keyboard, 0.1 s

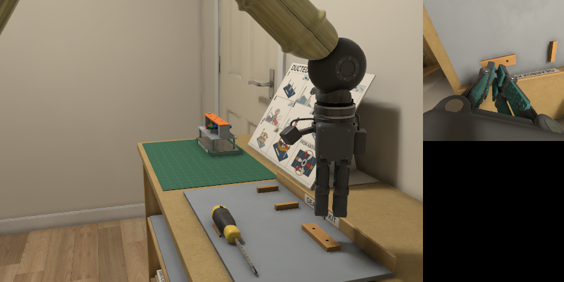R 199 282 647, 3 100 1, 22 -2 98, 8. Base. Camera 360, 0 25 97, 100 1 0

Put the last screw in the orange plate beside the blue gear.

> a5 r8 w16 q5 l4 x8
